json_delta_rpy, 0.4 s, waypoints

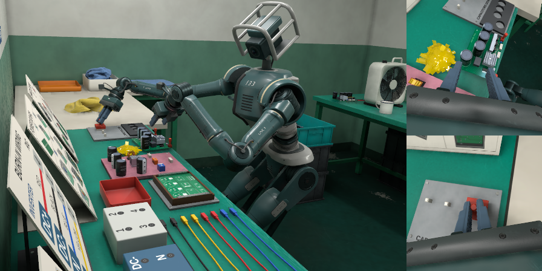R 705 -285 52, 55 32 -77, 50 -87 0, 11. L 497 65 132, 27 -67 -70, -93 -37 -1, 46. Base. Camera 768 1534 528, -28 -92 -28, -96 28 5

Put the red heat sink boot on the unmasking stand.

{"right": {"position": {"x": -0.2, "y": 0.1, "z": -2.5}, "rotation": {"roll": 0.0, "pitch": 0.1, "yaw": 0.0}, "grip": 0.24}, "left": {"position": {"x": 0.2, "y": 0.0, "z": -0.1}}, "base": {"forward": 0.0, "left": 0.2, "turn_left": 0.0}}
